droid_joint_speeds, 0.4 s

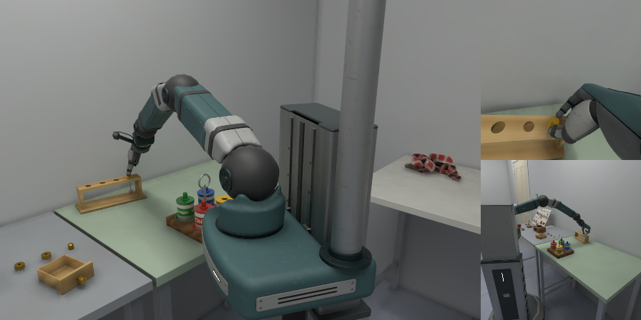R joints 76 64 57 18 33, 276 -752 108, 35 -6 -93, -20 -98 -1, 9, tips 15 29 124, 15 63 126, 6 43 74. Torso joints 701. Base. Camera 296 724 614, -27 -91 -31, -96 29 0

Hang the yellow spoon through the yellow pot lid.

[0.00, 0.02, -0.01, -0.01, 0.00, 1.00, 0.000, 0.005, -0.001, 0.004, -0.012, 0.000, 0.000, 0.000, 0.000, 0.000, 0.000, 0.000, 0.000]
